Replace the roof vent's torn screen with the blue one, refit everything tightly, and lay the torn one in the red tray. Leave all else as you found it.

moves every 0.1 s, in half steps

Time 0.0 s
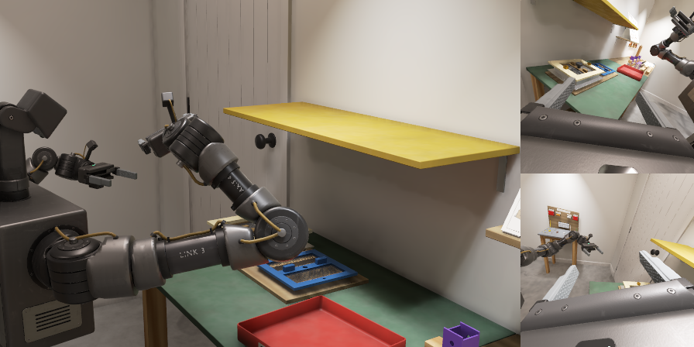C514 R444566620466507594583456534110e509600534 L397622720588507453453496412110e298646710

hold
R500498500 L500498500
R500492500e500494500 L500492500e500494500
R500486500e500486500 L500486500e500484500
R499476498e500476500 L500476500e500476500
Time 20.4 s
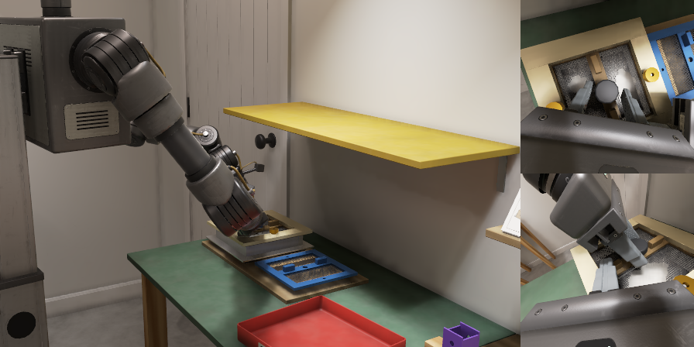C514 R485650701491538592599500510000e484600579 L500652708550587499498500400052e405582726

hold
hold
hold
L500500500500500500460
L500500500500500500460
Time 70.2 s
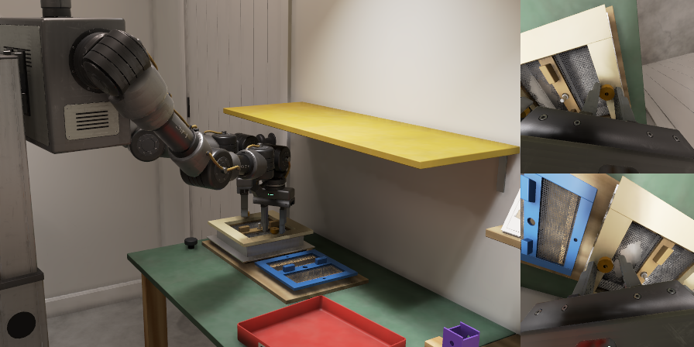C514 R510652689500600500408500539041e468589624 L488652726500600500487500599025e420587694

L503500501500384500500
L501500502500422500500
L502500503500464500500
hold
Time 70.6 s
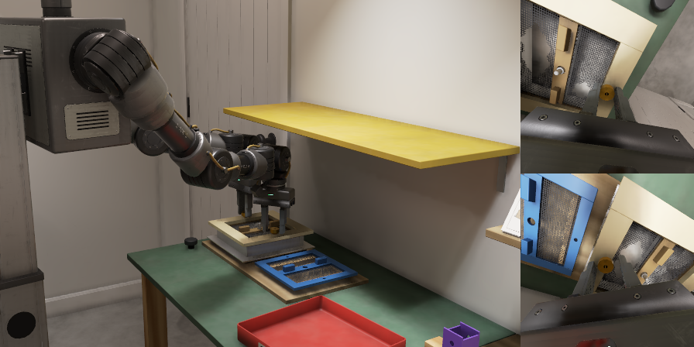C514 R510653689500600500408500539041e468589624 L488652726500600500438500578025e424583692

hold
hold
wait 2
R502502503
hold
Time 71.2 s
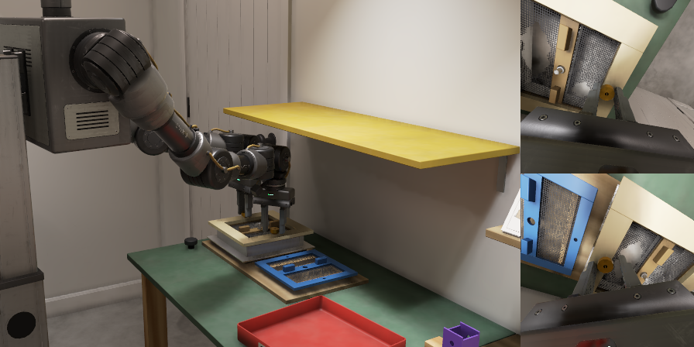C514 R510653689500600500408500539041e468589624 L488652726500600500437500578025e424583692

hold
hold
L500500500
hold
hold
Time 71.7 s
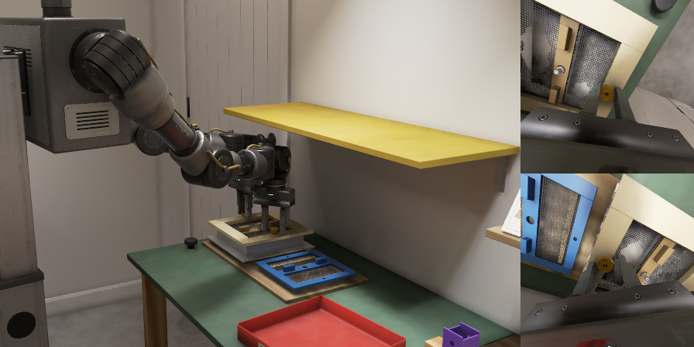C514 R510653689500600500408500539041e468588624 L488652726500600500437500578025e424583692

hold
R500500500500500500460 L500500500500500500516
hold
hold
hold
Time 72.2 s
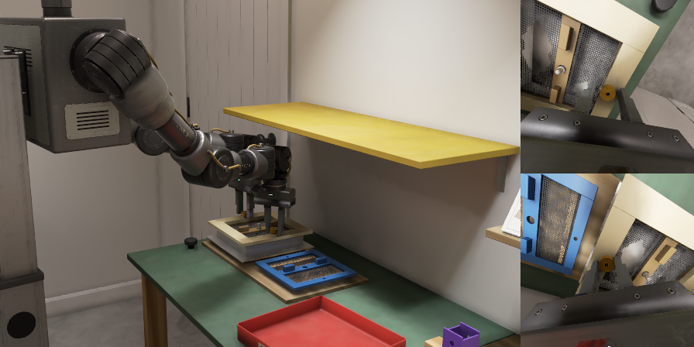C514 R511653689500600500408500539026e469588624 L488652726499600500437500578041e424583692

hold
R497498499
R497498499500498500500 L498500501500502500500
R497498499500468500500 L499500503500536500500
R498498501500430500500 L499498503499578498500
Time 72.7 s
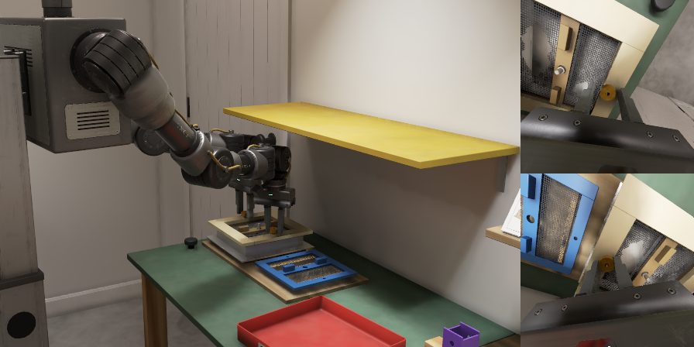C514 R510653689500600500406500534026e469589624 L489652726499600500442500581041e424583692

R498498501500400500500 L499498503499612498500
R498498501500392500500 L498500501500620500500
R500498500500390500500 L498500501500622500500
R500498500500390500500 L500500500500620500500
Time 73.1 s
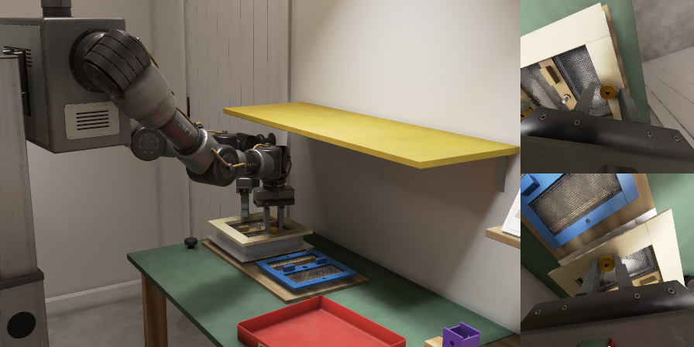C514 R510653689500600500405500468026e472587624 L489652727499600500513500599041e419587695

R503498501500390500500 L498500501499620498500
R503498501500392500500 L500500500499620498500
R503498501500390500500 L500502500500620500500
R503498501500392500500 L501502502500620500500
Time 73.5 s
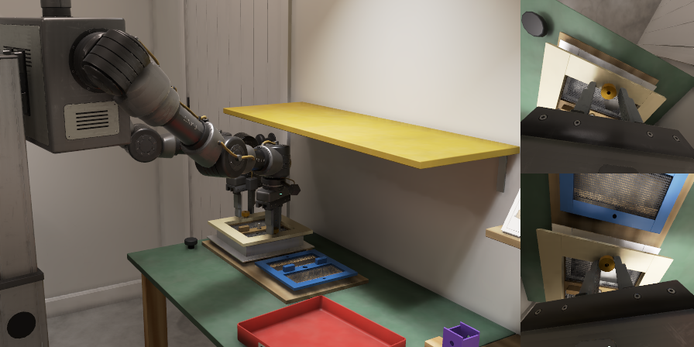C514 R510653689500600500451500413026e478582624 L488652727500600500581500559041e417589698

R504498502500424500500 L501500502500620500500
R503498501500462500500 L501500502500622500500
L500500500500622500500e504486521
L500500500498620501500
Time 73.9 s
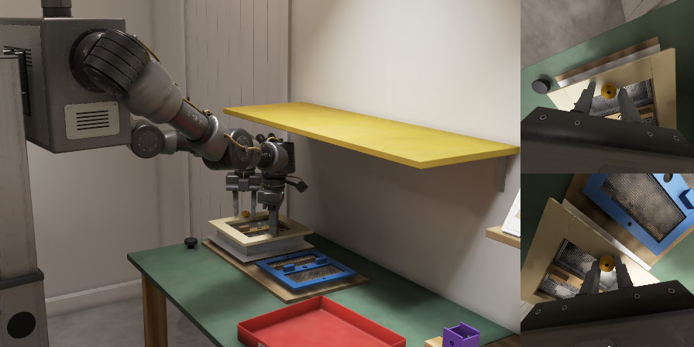C514 R510653689500600500483500401026e481579625 L488652727500600501599500484041e417586703

L501498497498622501500
L500500500500620500500
L500500500499620498500e514468529
L500500500498616501500
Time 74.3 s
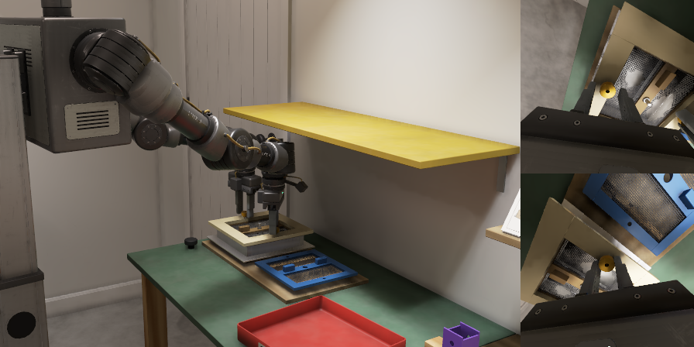C514 R510653689500600500483500401026e481579625 L488652727500600501564501424041e419581708

L499500498498584501500
L498498501500540500500
hold
L500500500
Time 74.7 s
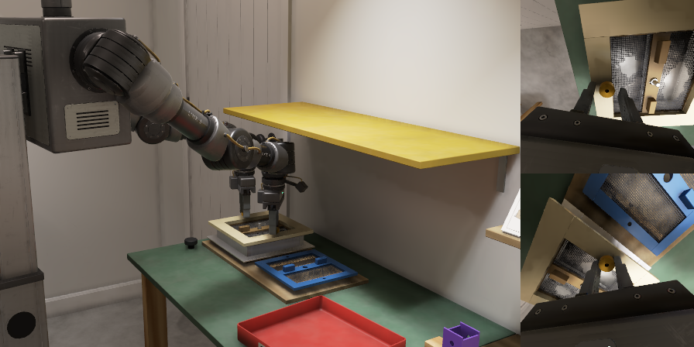C514 R510653689500600500483500401026e480579625 L488652727500600501522501402041e421577711

hold
hold
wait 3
L499500503
hold
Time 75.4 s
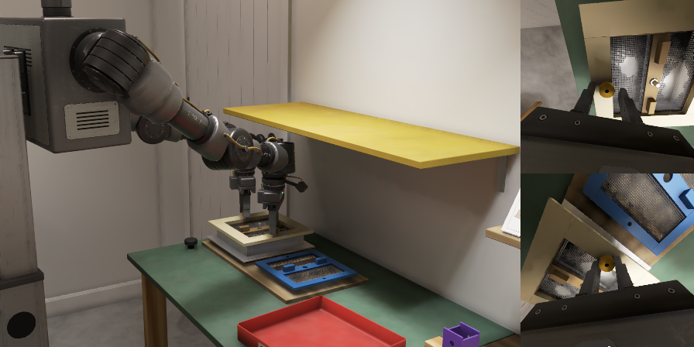C514 R510653689500600500483500401026e480578625 L488652727500600500522500403041e421577711

hold
hold
R501498502500500500515 L500500500500500500460
hold
hold
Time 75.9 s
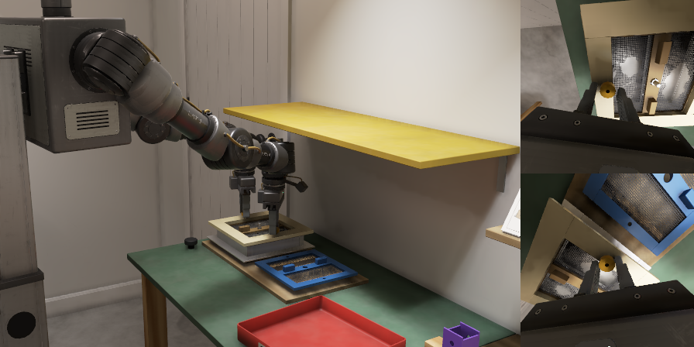C514 R510653689500600500483500401036e481578626 L488652727500600500523500403029e421577711

hold
L500500500
hold
R500500500500502500500 L500500500500498500500
R500500500500532500500 L500500500500464500500
R500500500500572500500 L500500500500422500500e487530480
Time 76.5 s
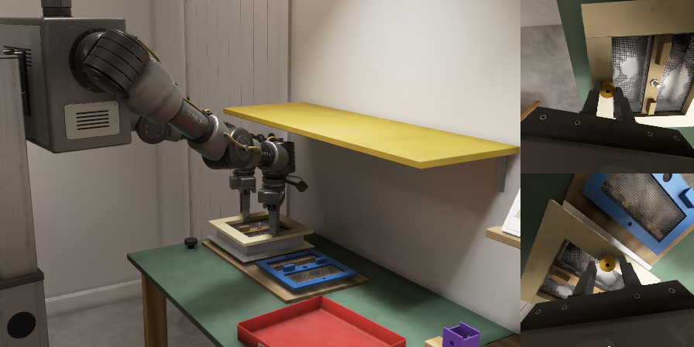C514 R510652689500600500477500403041e480579626 L488652727500600500529500404025e421577711

R499502498500600500500 L500500500500390500500
R499502498500608500500 L500500500500380500500
R499500498499608498500 L500500500500378500500
R500500500499608498500 L498500501500378500500
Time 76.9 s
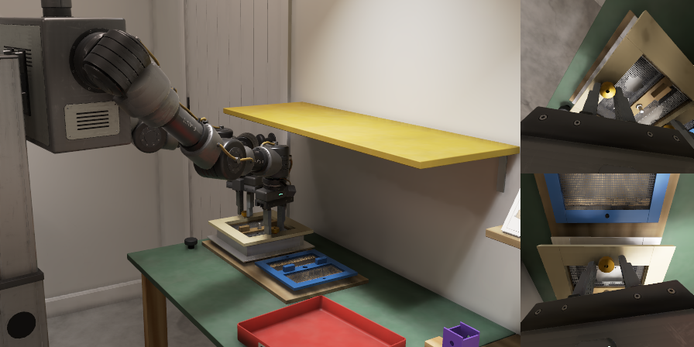C514 R510653689500600500421500439041e475584624 L489652727500600501586500450025e418584705

R498500501500608500500 L498500501500380500500
R498500501500608500500 L498500501500378500500
R498498501500608500500 L497500499500380500500
R500500500499606498500 L497500499500378500500
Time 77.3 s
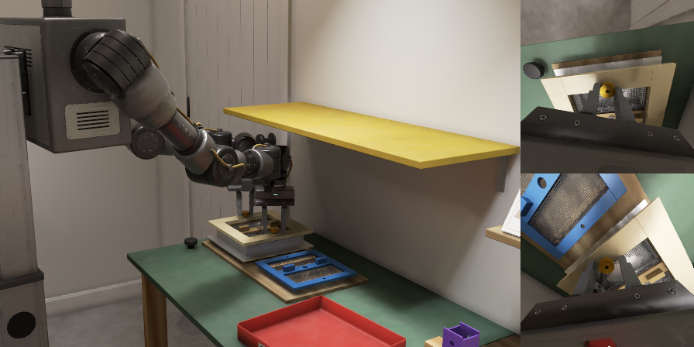C514 R510653689499600500400499506041e470588624 L489652727500600500596500527025e417588701

R500500500499576498500 L497500499500378500500
R500498500499538498500 L497500499500378500500
L497500499500378500500
L499500498500380500500
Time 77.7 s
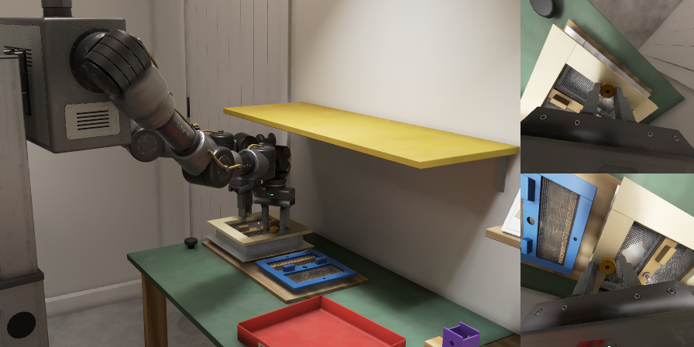C514 R510653689500600500408500540041e469588624 L489652727500600500547500588025e418588697

L499500498500380500500e518490479
L499500498500380500500
L498500497500378500500
R499500498 L500500496500382500500
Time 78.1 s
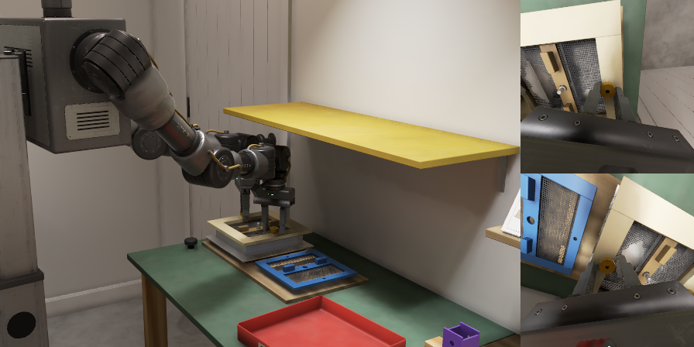C514 R510653689500600500408500539041e469588624 L488652727500600500480500598025e421586694

L500500496500414500500
hold
L500500496500490500500
hold
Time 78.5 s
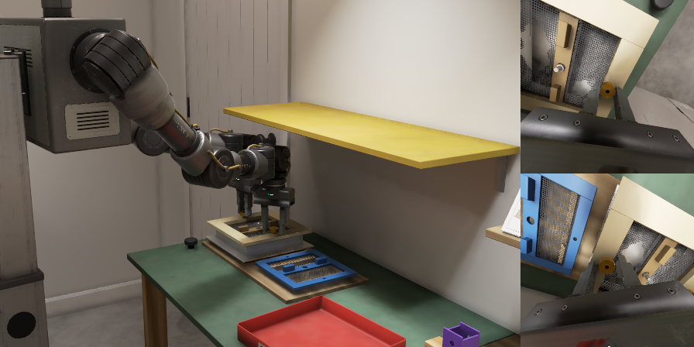C514 R510653689500600500408500539041e469589624 L488652727500600500437500577025e424583693

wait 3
R499498498
L502500496
hold
hold
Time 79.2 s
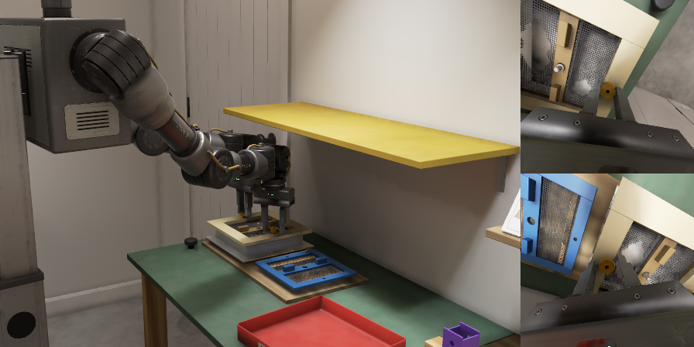C514 R510652689500600500408500539041e469589624 L488652727500600500436500577025e424583693

hold
L500500500500500500500
hold
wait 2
R500498500500500500460 L502500499500502500516
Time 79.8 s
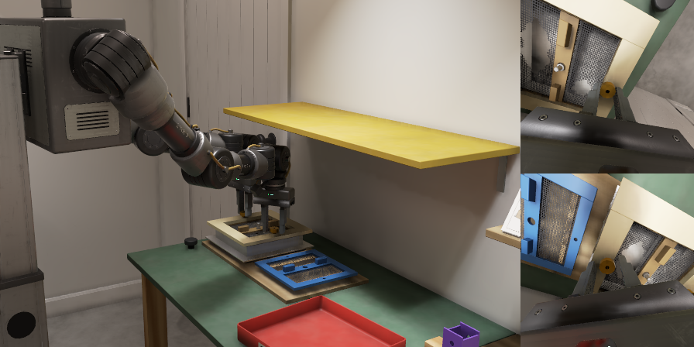C514 R510653689500600500408500539041e469589624 L488652727500600500436500577025e424583693

hold
hold
L500500500
hold
hold
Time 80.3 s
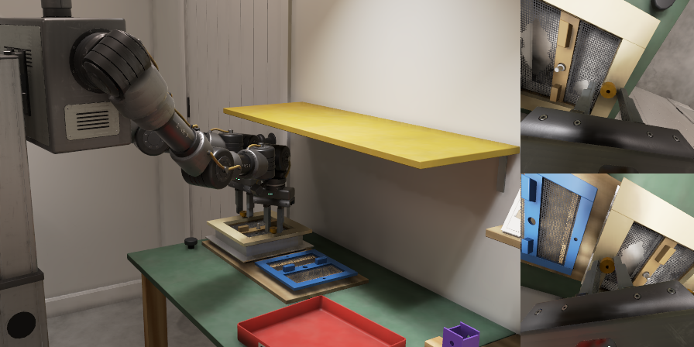C514 R510652689500600500408500539025e469589624 L488652727500600500436500577041e424583693

R500502500500490500500 L500500500500510500500
R500502500500456500500 L501500497500550500500
R500500500500418500500 L501500497500592500500
R500500500500396500500 L501500497500618500500
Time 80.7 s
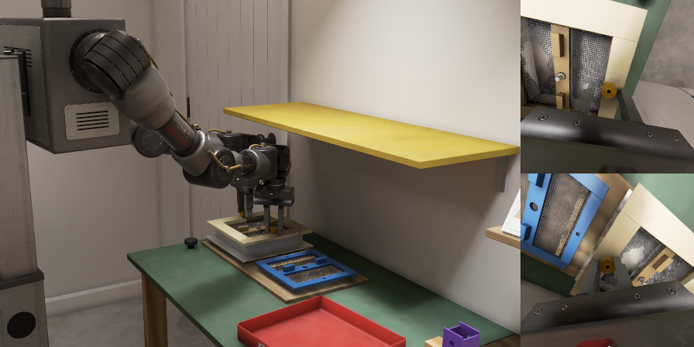C514 R510652689500600500403500523025e470588624 L488652727500600500452500588041e422585694

R500502500500392500500 L500502500500620500500
R499502498500392500500 L500500500499620498500
R499500498500392500500 L498500501499620498500
R499502498500392500500 L498500501500620500500
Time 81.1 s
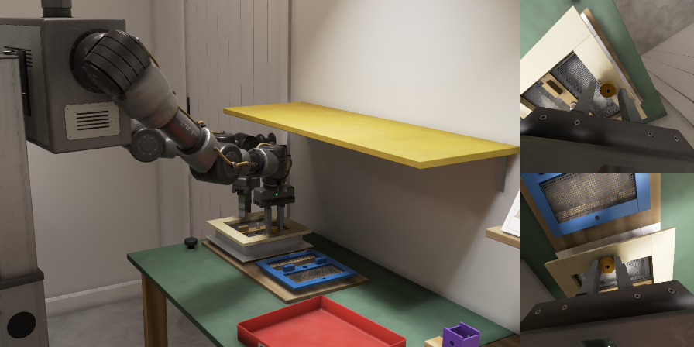C514 R510652689500600500416500446025e474586623 L488652727500600500539500592041e418589696

R499502498498390501500 L500500500500620500500
R499502498498392501500 L500500500500620500500
R499500498498400501500 L500498500499620498500
R499502498500436500500 L500498500500620500500
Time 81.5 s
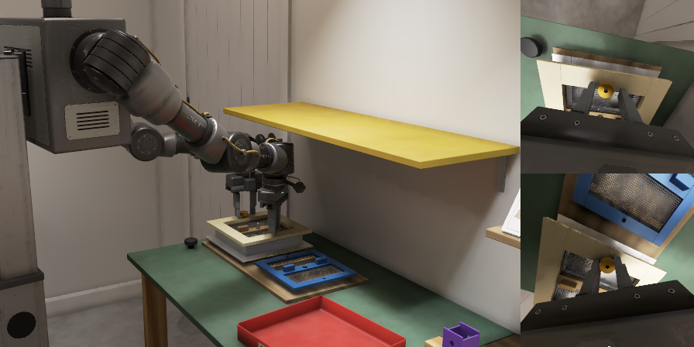C514 R510652689500600500471500404025e480579625 L489652727500600500593500536041e417588700

L498500501500620500500
L499500498500620500500e508482523
L502498499498620501500
L499498498498620501500
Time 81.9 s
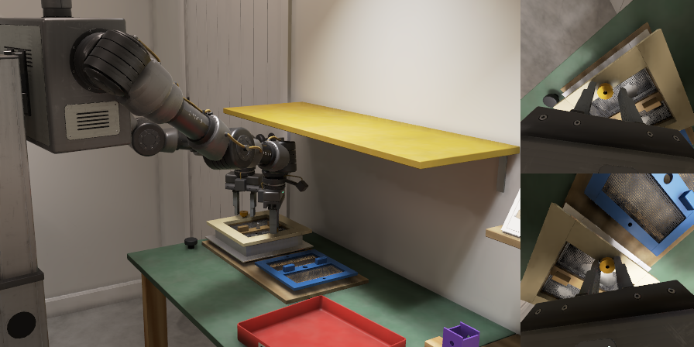C514 R510652689500600500483500401025e481578625 L488652727500600501591501458041e418585705

L500498500500620500500e514468529
L499500498500620500500
L502500499500608500500
L500498500498572501500
